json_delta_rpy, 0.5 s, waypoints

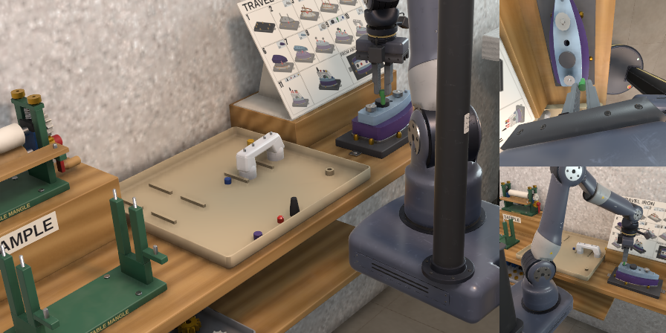R 393 -233 148, -1 0 -100, -95 -32 1, 14. Base. Camera -758 1189 850, 68 -59 -44, -68 -73 -8

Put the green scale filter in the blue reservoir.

{"arm": {"position": {"x": 24.7, "y": -54.0, "z": 15.7}, "rotation": {"roll": -0.1, "pitch": 0.0, "yaw": 0.0}, "grip": 0.09}, "base": {"forward": -0.1, "left": 0.0, "turn_left": 0.0}}
